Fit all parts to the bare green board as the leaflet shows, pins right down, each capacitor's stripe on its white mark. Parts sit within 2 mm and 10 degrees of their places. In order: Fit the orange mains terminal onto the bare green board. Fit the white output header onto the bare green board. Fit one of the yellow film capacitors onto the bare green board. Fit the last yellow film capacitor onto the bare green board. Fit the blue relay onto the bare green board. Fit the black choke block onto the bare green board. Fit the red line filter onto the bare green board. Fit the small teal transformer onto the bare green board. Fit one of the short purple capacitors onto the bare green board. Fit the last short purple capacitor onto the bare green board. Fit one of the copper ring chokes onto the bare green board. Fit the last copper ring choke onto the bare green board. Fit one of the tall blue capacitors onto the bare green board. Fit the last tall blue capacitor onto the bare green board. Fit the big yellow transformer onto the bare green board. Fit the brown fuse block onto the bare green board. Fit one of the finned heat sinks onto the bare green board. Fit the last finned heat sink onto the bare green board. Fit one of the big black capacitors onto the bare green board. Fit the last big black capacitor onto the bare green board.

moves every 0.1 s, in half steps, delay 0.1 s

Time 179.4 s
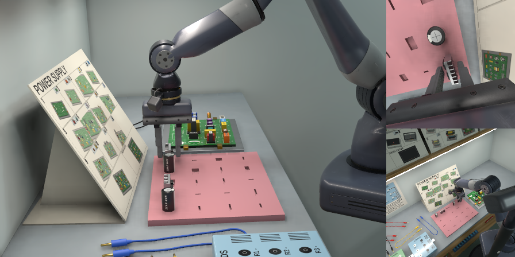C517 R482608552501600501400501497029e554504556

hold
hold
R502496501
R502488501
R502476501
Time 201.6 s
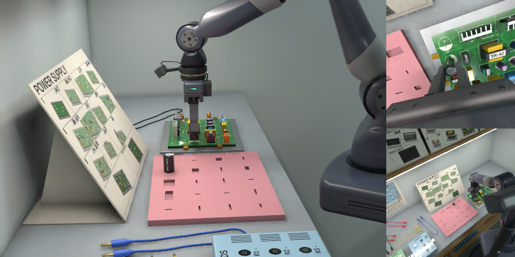C517 R497601582500600501500499600023e567496568

R502508501
R502506501
R502506501
R502504501500500500500
R502502501
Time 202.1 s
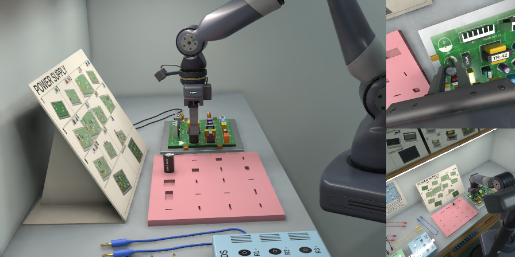C517 R497603582500600501500499600023e566496568

hold
hold
R502498501
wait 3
R502500501500500500510
R502500501500500500509
hold
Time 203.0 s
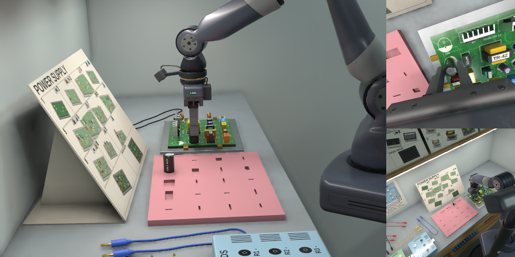C517 R497604582500600501500499600032e566496568

hold
R502494501
R502486501
R502474501
R502456499
R499446487
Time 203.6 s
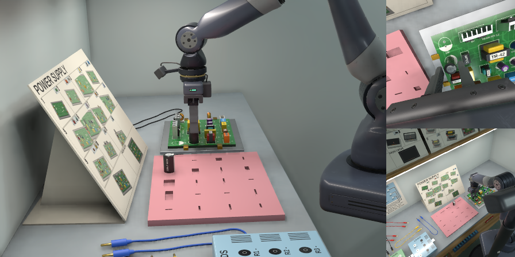C517 R497601582500600501500499600032e567496568

R491452466
R483468441500498500505
R475482418
R471490403498498499500
R470496396
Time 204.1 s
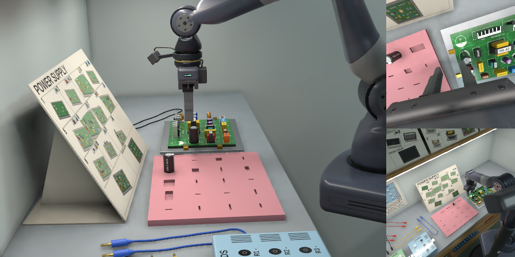C517 R493590570500600501499499600037e569494563

R468500396
R469506400
R472514407498498501500
R478526423
R486534446
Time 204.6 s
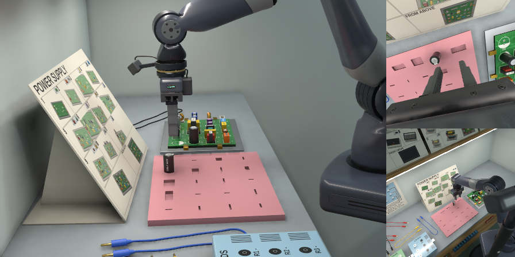C517 R484592542500600501498499600037e561499553

R493532473
R498522493
hold
hold
R502498501
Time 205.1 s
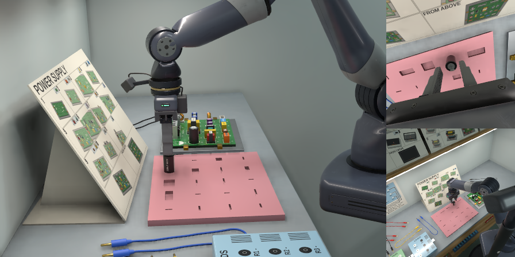C517 R482599535500600500497500600037e557502549

hold
R502500501
R504508501
R505514504501500498500
R503518503
R503518503
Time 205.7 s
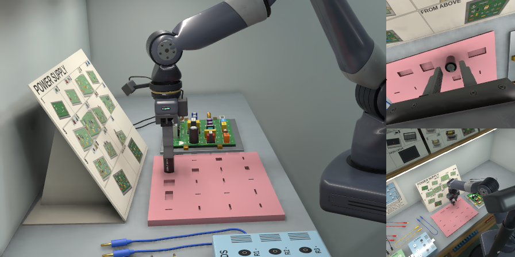C517 R482601535501600500497500600037e556503549

R504516501
R502512501
R502506501
R502502501
hold
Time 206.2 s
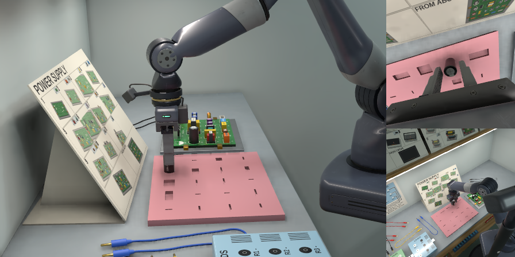C517 R482605535501600500497500600037e555504549

R502498501502500501462
hold
hold
hold
hold
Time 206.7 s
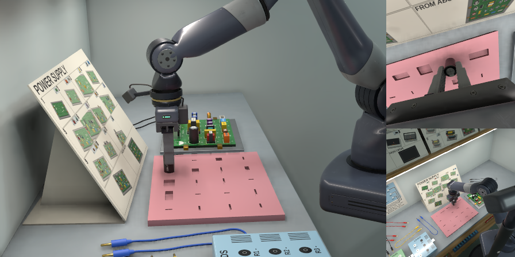C517 R482605535501600501497499600023e555504549

R502490501
R502480501
R503462505
R503444511
R506438533
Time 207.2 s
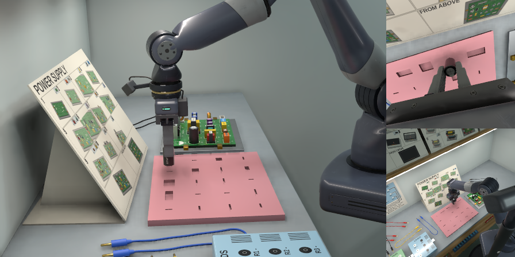C517 R482599536500600501497499600023e556503549

R506444554
R508456577
R510472592500502500500
R510488600
R509496602499502502500
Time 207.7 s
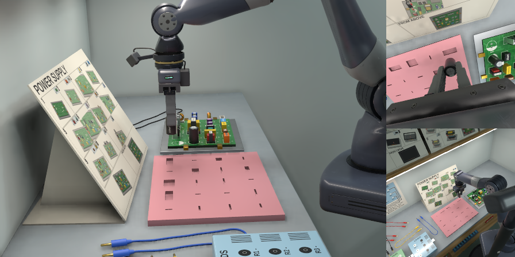C517 R484587554500600500498500600023e563498556

R512506601
R511518596
R509534581
R506546562500502500500
R504544536
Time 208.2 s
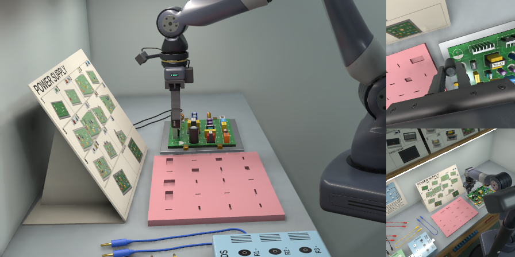C517 R486593579500600500499500600023e563498566

R504536516
R503524505
R502512501
hold
hold
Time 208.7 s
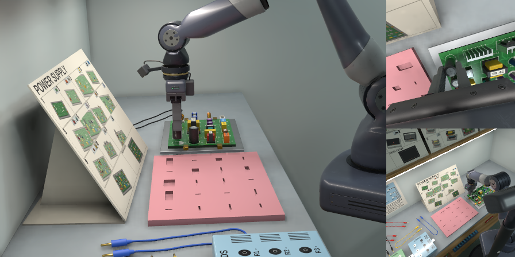C517 R487601582500600500500500600023e560500569

R502498501
R502500501
R501504502
R501506502
R502506501
R502506501
R502508501
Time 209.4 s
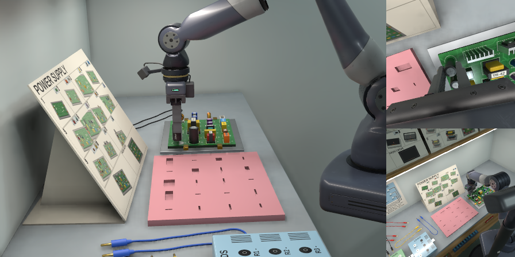C517 R486602582500600500500500600023e559501569

R502508501
R502506501
R502504501
hold
hold
R502502501500500500510
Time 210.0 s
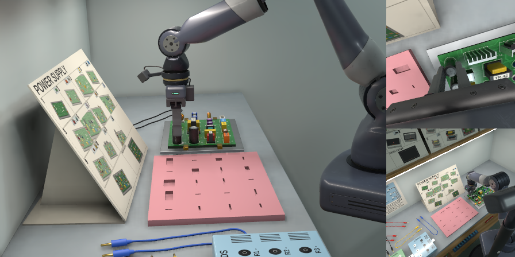C517 R486604582500600500500500600023e558501569

R502502501500500500509
hold
R502498501
R502494501
R502484501
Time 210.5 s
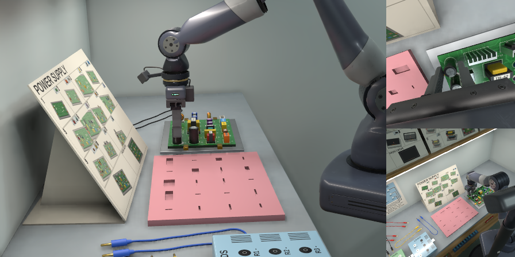C517 R486604582500600500500500600032e558501569

R502466501
R504442501
R509422505500500500540
R522410517500500500540
R538406529500500500540
